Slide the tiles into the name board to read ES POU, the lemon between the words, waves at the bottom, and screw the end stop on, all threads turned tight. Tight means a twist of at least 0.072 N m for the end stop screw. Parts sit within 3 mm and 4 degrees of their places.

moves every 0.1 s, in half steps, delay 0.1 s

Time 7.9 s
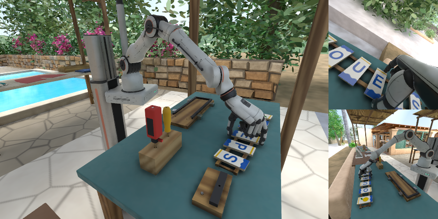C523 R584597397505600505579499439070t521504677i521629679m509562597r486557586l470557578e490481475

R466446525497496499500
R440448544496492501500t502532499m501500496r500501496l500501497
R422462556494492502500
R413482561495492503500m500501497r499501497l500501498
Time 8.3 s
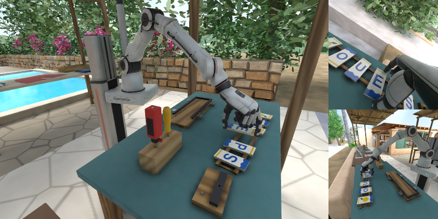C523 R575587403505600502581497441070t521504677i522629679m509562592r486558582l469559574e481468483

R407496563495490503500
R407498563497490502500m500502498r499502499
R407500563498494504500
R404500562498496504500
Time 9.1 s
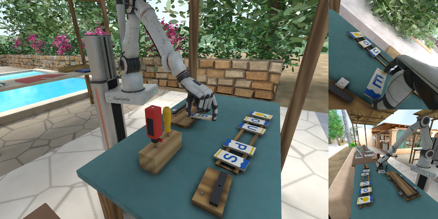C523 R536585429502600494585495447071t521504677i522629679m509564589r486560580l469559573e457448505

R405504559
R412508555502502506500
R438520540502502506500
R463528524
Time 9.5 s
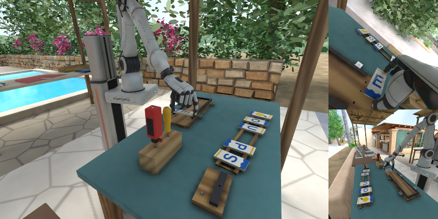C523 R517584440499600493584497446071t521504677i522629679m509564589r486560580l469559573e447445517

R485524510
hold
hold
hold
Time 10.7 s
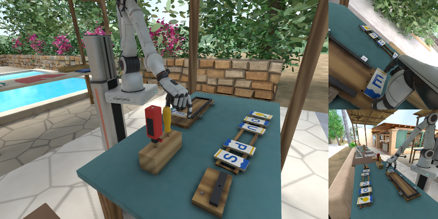C523 R514589443497600494584499446071t523504677i521628679m509564589r486561579l469559573e449445515

R497522509
R503520508
R503516508
R502512506
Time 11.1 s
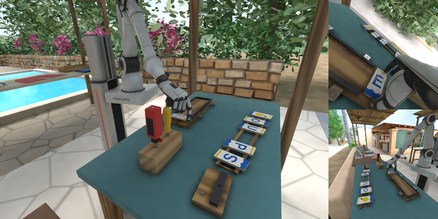C523 R514594445498600496585500447071t523504677i521628679m509564589r486561579l469559573e451446511

R501506504
R503504505
R508502512t500532499
R508500516
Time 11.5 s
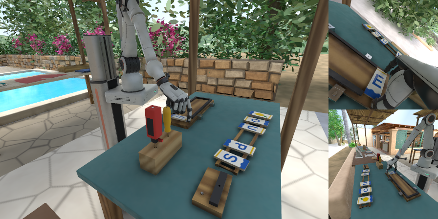C523 R515595446498600496585500447071t522504677i521628679m509564589r486561579l469559573e452446511

R506500513
hold
hold
hold
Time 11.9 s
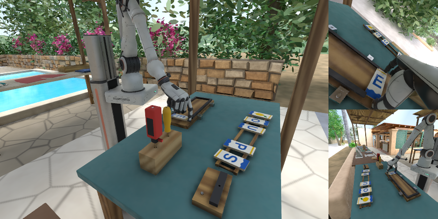C523 R515595448497600496585500447071t520504677i521628679m509564589r486561579l469559573e452446511

Rt501516501i501484501
R500498500t501500500i500500501
Rt500499500i500501500
Rt500498500i500501500
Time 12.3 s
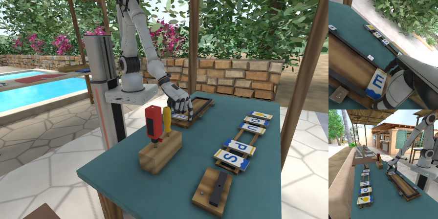C523 R516595448497600496585500447074t521502677i521631679m509564589r486561579l469559573e452446511

Rt500498500i500501500
Rt500498500i500502500
Rt500490500i500509500m500499506r500500504l501498503
Rt501486499i501514498m500499508r500498505l501497505
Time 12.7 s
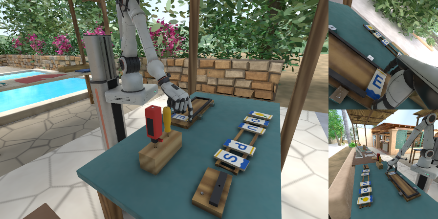C523 R516595448498600496585500447080t520498677i521635679m509563590r486561580l469559573e452446511

Rt501487498i501513497m499499508r500497510l501497508
Rt501493498m499500509l501498506
Ri500506498m500500508r500500505l500499505
Rt500498500m500499507r500500503
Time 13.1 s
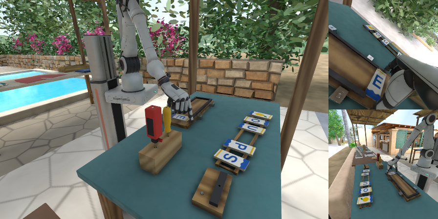C523 R516595448498600496585500447096t521485675i522642678m509562602r486558590l470555581e452446511

Rr500500503l500500503
hold
Rr500499502
hold
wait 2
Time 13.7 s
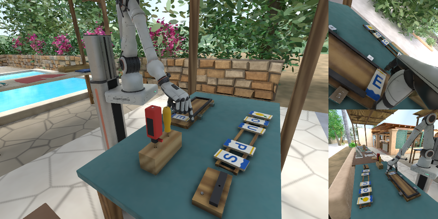C523 R516595448498600496585499447098t521484675i522645677m509561605r486557593l469555584e452446511

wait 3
R500498500
R500494500
R498490501
R498486501
R498482501
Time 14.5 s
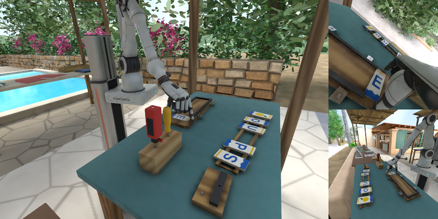C523 R516593448498600495585499447098t521484675i522645677m509561605r486557593l469555584e451446513

R505478492
R512474478
R525476455503504501500
R540484429503506501500
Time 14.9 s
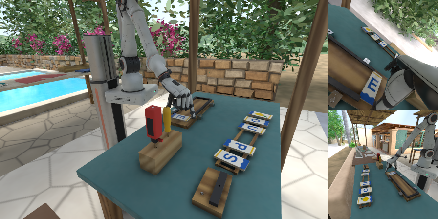C523 R518588443498600496584499446098t521484675i522645677m509561605r486557593l469555584e450445513

R549488411502506499500
R552492407502506499500
R550492408502506499500
R550490408499506498500
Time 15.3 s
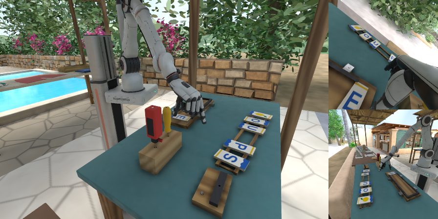C523 R529587423498600498582501442098t521484675i522645677m509561605r486557593l469555584e459450500

R552490407498506497500
R553490409498506497500
R554490407499506498500
R553490409499508498500
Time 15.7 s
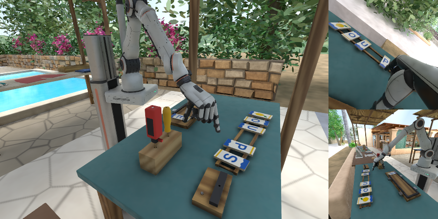C523 R540586402498600499579501439098t521484675i522645677m509561605r486557593l469555584e467458487

R553492409498508497500
R553494409499506496500
R553494409498506497500
R551496410498506497500
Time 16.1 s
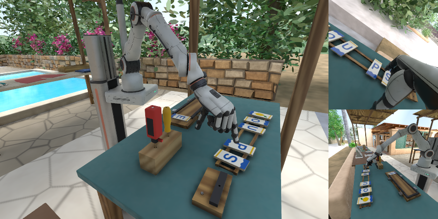C523 R551586382499600500576501435098t521484675i522645677m509561605r486557593l469555584e474470475

R547502422497506495500
R536514441
R521514467498502497500
R508506487
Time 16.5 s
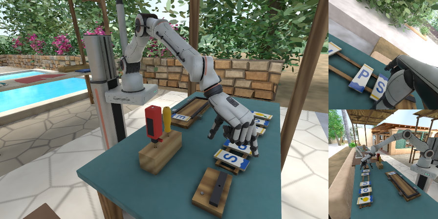C523 R559588368499600501574501433098t521484675i522645677m509561605r486557593l469555584e480483466

hold
hold
hold
hold
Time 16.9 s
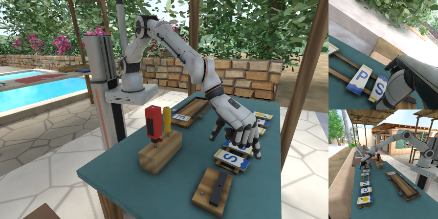C523 R559588368500600500574500433098t521484675i522645677m509561605r486557593l469555584e480483466

R499496503
hold
hold
hold
R498522501t500508502i500497501
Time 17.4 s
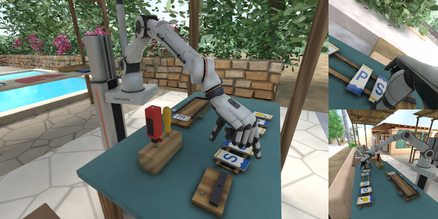C523 R560588368501600500574499433098t521484675i522645677m509561605r486557593l469555584e480482466

R500544500497502499500t500510502i500495501
R501548502
R501530502499500498500t500501500i500499500l501500500
R497516502t500507501i500493501m500500498r500500499l501500499
